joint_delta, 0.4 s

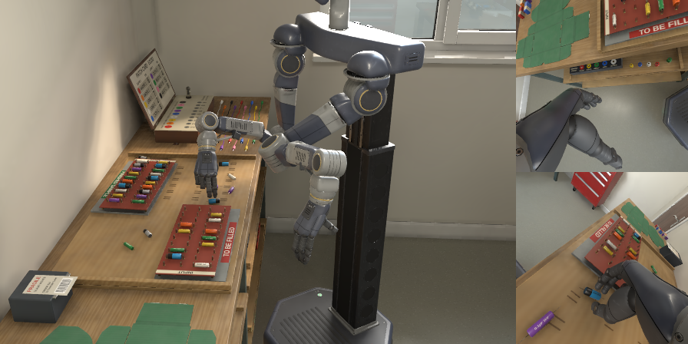R joints 24 7 -15 100 37 -93 -65, 411 -156 52, -1 0 -100, 45 89 -1, 21, tips 15 29 125, 24 65 125, 7 65 125, -10 40 66, -22 39 59. L joints -20 55 84 109 -46 -103 -79, 342 380 134, -42 0 -91, -91 0 42, 96, tips 15 12 123, 21 -106 124, 4 -106 125, -13 -107 122, -28 -104 102. Torso joints 683. Base. Camera 1062 1412 965, -42 -79 -44, -88 47 -1

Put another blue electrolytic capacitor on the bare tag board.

R491517489458522489437502t500499499i500501500m500501500r500500500l501500500 B500500500
